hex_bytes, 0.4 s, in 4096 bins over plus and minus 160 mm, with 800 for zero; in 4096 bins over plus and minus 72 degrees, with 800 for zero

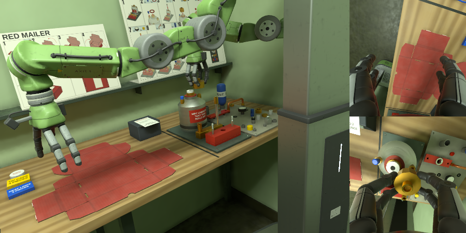R 81 238 1184, 0 100 0, 65 0 76, 38, tips 19 -27 146, 18 26 146, -18 26 146, -18 -26 146. L -346 279 619, 0 100 0, -74 0 68, 126, tips 18 74 147, 18 -74 147, -18 -74 147, -18 74 147. Base. Camera 458, -4 31 95, 99 12 0

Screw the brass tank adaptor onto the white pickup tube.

9226A38078037F95C2D25800800800800800800800800800800800800804805803800800800000800800800800800800800800800800800800800800800
